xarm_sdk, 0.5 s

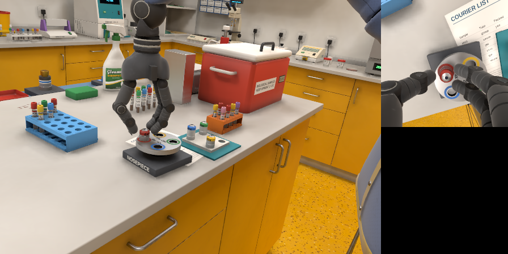R 671 29 94, -1 0 -100, -61 -79 0, 28, tips 0 -26 176, 15 25 178, -15 24 178. Base. Camera 298 658 380, 34 -87 -36, -91 -40 10
arm.set_servo_cartesian([670.7, 28.8, 94.2, 179.7, 0.2, -37.4])
arm.set_gripper_position(155)
arm.move_thumb(0.0, -26.0, 176.4)
arm.move_index(15.2, 24.6, 177.9)
arm.move_middle(-15.2, 24.1, 178.1)
base.move(0.0, 0.0, 0.0)

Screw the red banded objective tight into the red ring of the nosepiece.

arm.set_servo_cartesian([667.2, 29.3, 94.2, 179.8, 0.5, 20.8])
arm.move_thumb(0.0, -26.2, 176.1)
arm.move_index(15.2, 24.5, 178.5)
arm.move_middle(-15.2, 24.0, 178.2)
base.move(0.0, -0.1, 0.0)
